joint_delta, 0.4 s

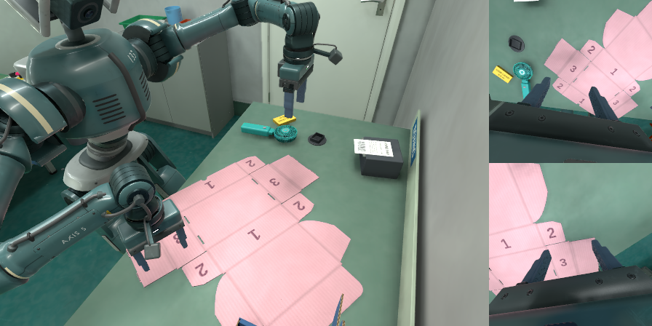R joints 55 59 -54 123 78 -103 87, 375 -251 138, 1 0 -100, -49 -87 0, 78. L joints 111 34 -99 81 106 -95 43, 519 182 287, 0 0 -100, -6 -100 0, 74. Torso joints 375. Base. Camera 700 -461 676, -35 66 -66, 90 42 -6

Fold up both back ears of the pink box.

R492501496499491508498447 L427457487446454558388446
